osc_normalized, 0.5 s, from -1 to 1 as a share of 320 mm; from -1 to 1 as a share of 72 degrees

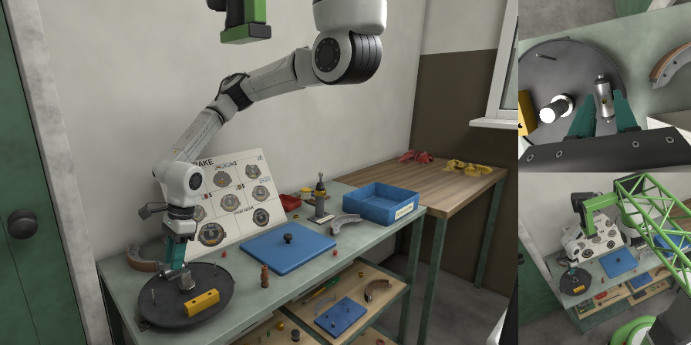R 596 322 871, -1 26 -97, 100 1 0, 29. Base. Camera -78 554 1313, 76 -59 -29, -62 -78 -3

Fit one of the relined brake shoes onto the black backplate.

[0.124, 0.047, 0.127, 0.038, -0.011, -0.312, -0.15, 0.000, 0.000, 0.000]
